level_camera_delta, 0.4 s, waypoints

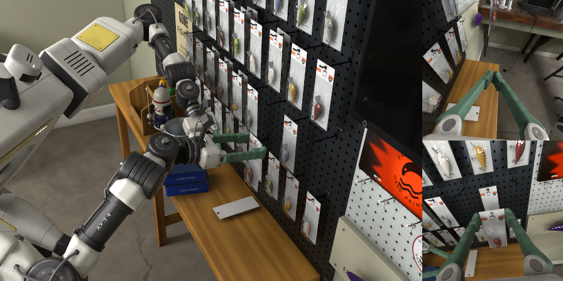R 105 648 924, 89 20 41, 42 0 -91, 57. L 14 810 1066, 36 50 -79, -91 0 -42, 0. Camera 1093, 0 56 83, 100 0 0

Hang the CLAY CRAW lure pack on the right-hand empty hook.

R587465444498501503497 L500500500500500500501
